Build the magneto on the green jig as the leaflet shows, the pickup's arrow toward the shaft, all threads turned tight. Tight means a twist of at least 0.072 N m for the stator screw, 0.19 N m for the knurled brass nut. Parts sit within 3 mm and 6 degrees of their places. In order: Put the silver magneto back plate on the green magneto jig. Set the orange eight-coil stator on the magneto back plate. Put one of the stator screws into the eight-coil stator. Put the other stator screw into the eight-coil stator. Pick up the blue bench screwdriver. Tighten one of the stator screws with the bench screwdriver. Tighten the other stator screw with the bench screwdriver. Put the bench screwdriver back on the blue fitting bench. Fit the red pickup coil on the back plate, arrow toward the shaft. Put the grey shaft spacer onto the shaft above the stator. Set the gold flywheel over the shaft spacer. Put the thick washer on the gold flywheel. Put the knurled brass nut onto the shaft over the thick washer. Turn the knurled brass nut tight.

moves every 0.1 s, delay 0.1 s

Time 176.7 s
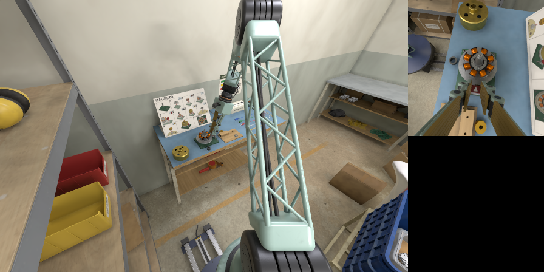C539 R517660470470594483452500588022e541499399

R500509500
hold
hold
R500506500
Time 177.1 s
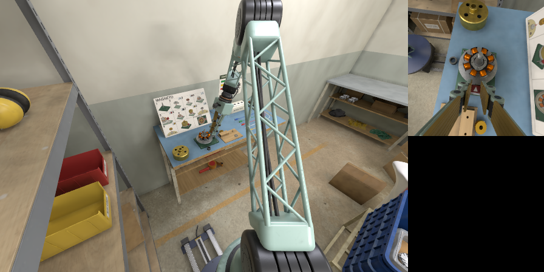C539 R517660470470594483452500588022e541499399

R500504500
R500501500
R500499500
hold
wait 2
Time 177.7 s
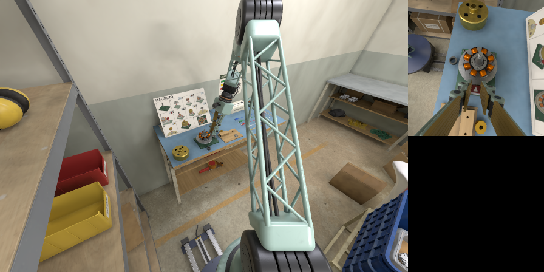C539 R517660469470594483452500588022e541499399

R500500500
hold
hold
R500500500500500500512
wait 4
